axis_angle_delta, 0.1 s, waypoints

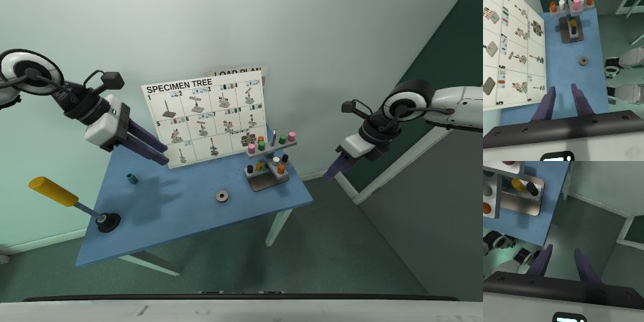R 450 -302 892, 8 4 -100, 44 -90 0, 56. L 459 226 969, 15 -40 -90, -94 -35 0, 41. Base. Head 0 50. Camera 147 0 1308, 65 0 -76, 0 -100 0

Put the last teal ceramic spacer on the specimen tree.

right position: 0.0 0.0 0.0; rotation: -0.90 0.41 -0.16 0.1
left position: 0.3 7.8 -3.8; rotation: 0.80 0.49 0.34 4.1
head: -0.2 -0.2
